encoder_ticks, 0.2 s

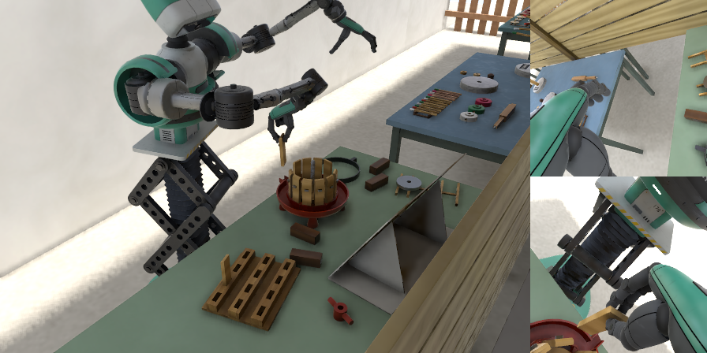R joints 97 17 -97 90 130 -93 -111, 338 20 1034, 0 7 -100, -100 0 0, 5, tips 15 35 124, 24 56 125, 7 56 125, -10 42 56, -22 41 51. L joints 56 75 -23 101 64 -92 33, 485 458 1193, -1 0 -100, -94 -34 1, 96, tips 15 32 111, 21 -125 111, 4 -125 113, -12 -126 108, -30 -122 88. Torso joints 324. Base. Camera 733 -1251 1695, -29 81 -52, 95 32 -3
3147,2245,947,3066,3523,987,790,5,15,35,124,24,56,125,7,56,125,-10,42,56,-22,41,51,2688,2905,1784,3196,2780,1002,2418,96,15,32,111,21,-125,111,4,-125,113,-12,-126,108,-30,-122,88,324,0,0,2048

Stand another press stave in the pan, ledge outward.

3089,2215,926,3031,3473,1024,764,0,18,59,114,22,44,120,5,46,119,-10,42,56,-21,41,52,2689,2904,1784,3197,2779,1002,2419,96,15,32,111,21,-125,112,4,-125,112,-12,-127,109,-30,-122,88,324,0,0,2048
